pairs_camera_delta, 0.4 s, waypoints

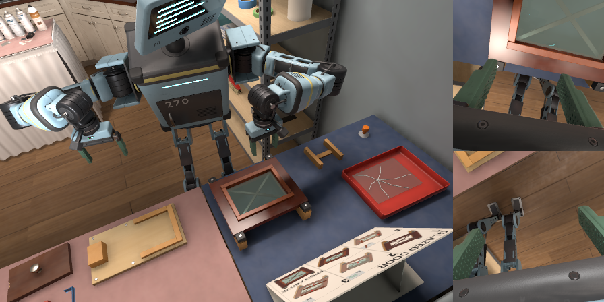R -400 15 906, 11 68 73, -98 20 -4, 110. L 132 -11 937, 12 67 73, -91 36 -19, 70. Base. Camera 904, -11 -67 -73

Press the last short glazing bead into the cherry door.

done
